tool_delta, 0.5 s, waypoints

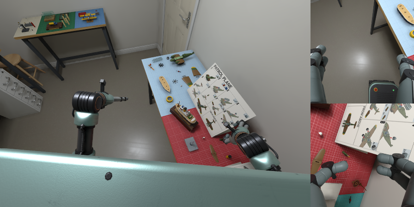R 408 646 213, 29 82 49, 62 -56 56, 47, tips 0 -33 130, 12 32 131, -12 32 131. L -228 544 361, -1 79 61, 99 9 -10, 126, tips 0 75 145, 12 -74 147, -12 -74 147. Base. Camera 863, 0 86 51, 100 0 0

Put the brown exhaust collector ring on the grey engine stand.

R499500501500500500500t500500500i500500500m500500500 L500500500500499500500 B447435591
